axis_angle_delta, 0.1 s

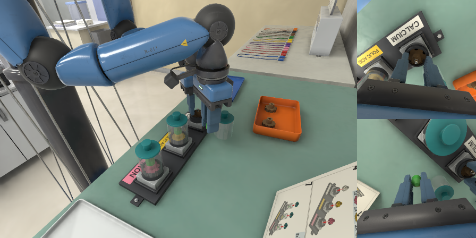R 482 -12 111, 0 0 -100, -67 75 1, 20. L 412 106 73, 0 0 -100, 77 64 0, 34. Base. Camera 574 -387 403, -35 74 -58, 92 39 -7

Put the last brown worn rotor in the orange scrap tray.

right position: 0.0 0.0 0.0; rotation: 0.56 0.83 0.05 0.1; gripper: 0.0
left position: 0.0 0.0 -0.6; rotation: -0.38 -0.93 0.01 0.1
base: 0.0 0.0 0.0
